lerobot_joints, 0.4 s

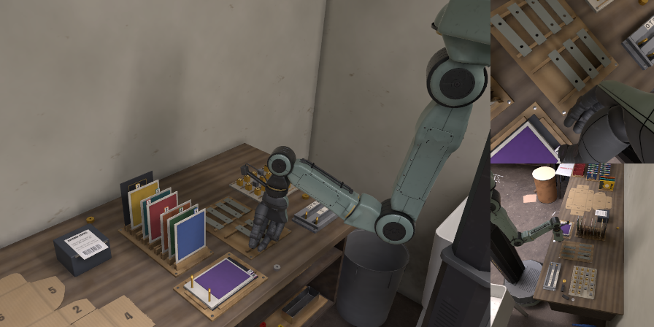R joints -36 2 114 7 -112 104, 380 295 75, -26 65 -72, 32 -64 -70, 29, tips 20 32 149, 31 80 150, 8 81 150, -14 48 79. Torso joints 756. Base. Camera -426 928 899, 71 -51 -48, -57 -82 3
{"j1.pos": -35.7, "j2.pos": 1.7, "j3.pos": 114.2, "j4.pos": 7.1, "j5.pos": -112.2, "j6.pos": 104.3, "grip.pos": 26, "thumb_x.pos": 19.5, "thumb_y.pos": 32.0, "thumb_z.pos": 148.9, "index_x.pos": 30.6, "index_y.pos": 80.2, "index_z.pos": 150.2, "middle_x.pos": 8.0, "middle_y.pos": 80.9, "middle_z.pos": 149.7, "ring_x.pos": -13.6, "ring_y.pos": 48.4, "ring_z.pos": 79.2, "t1.pos": 756.4, "forward.pos": 0.0, "left.pos": 0.0, "turn_left.pos": 0.0}

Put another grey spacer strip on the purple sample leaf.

{"j1.pos": -35.8, "j2.pos": 1.7, "j3.pos": 114.2, "j4.pos": 7.1, "j5.pos": -112.0, "j6.pos": 104.4, "grip.pos": 43, "thumb_x.pos": 19.5, "thumb_y.pos": 6.6, "thumb_z.pos": 151.0, "index_x.pos": 26.1, "index_y.pos": 107.8, "index_z.pos": 152.5, "middle_x.pos": 7.0, "middle_y.pos": 58.4, "middle_z.pos": 123.9, "ring_x.pos": -13.6, "ring_y.pos": 48.6, "ring_z.pos": 78.8, "t1.pos": 756.4, "forward.pos": 0.0, "left.pos": 0.0, "turn_left.pos": 0.0}
